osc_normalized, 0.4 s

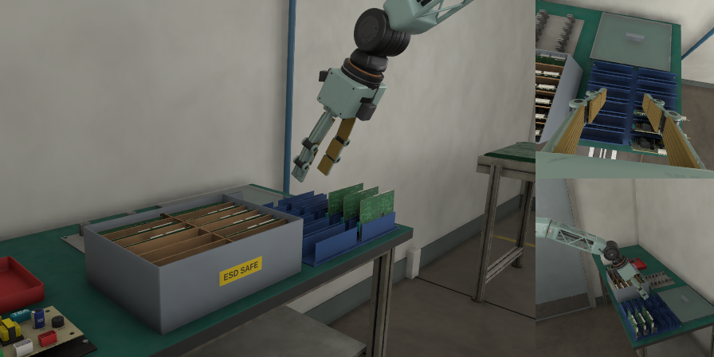R 1150 -99 918, 45 2 -89, 3 -100 0, 87. Base. Camera 464 761 1160, 68 -70 -24, -71 -70 2

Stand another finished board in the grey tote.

[-0.017, -0.607, -0.001, 0.004, 0.055, -0.029, 0.02, 0.000, 0.000, 0.000]
